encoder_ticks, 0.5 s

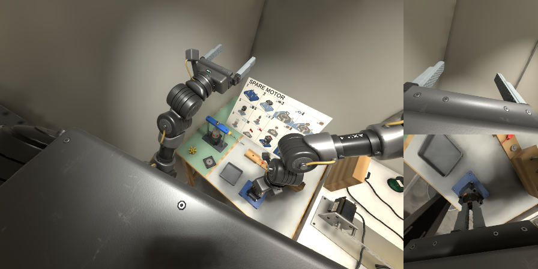R joints 87 11 -126 122 -59 -21 -30, 348 -125 133, 1 0 -100, 72 -70 0, 9. L joints 14 -1 -9 140 -13 -51 -163, 542 139 522, 93 -30 21, -32 -95 7, 110. Torso joints 930. Base. Camera 110 31 772, 48 24 -85, 44 -90 0
3034,2168,613,3433,1375,1804,1711,9,2211,2035,1944,3639,1900,1463,198,110,930,0,0,2048

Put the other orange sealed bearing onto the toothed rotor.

3003,2170,602,3399,1389,1790,1679,10,2215,2034,1944,3636,1900,1461,198,110,929,0,0,2048
